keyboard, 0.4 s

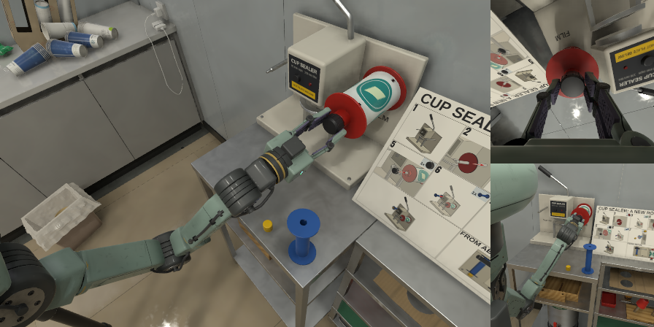R 124 430 453, 79 -1 61, -57 -36 74, 42. Base. Camera 1446, -10 75 65, 99 13 0

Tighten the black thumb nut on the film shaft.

> a1 s1 i36 j28 x6
